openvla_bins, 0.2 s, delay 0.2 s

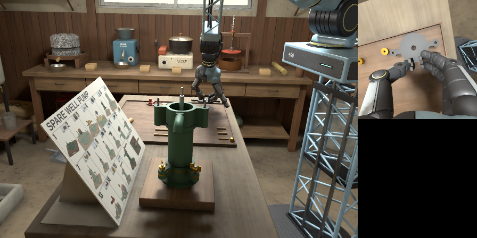R 134 -106 1424, 1 77 64, 94 21 -27, 30, tips 0 -28 175, 30 16 178, 0 25 177, -30 106 172. Base. Camera 1392, 2 -93 -37

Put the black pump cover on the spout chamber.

127 125 123 128 124 126 25 128 128 128 128 128 128 128 128 128 128 129 127 128 128 128
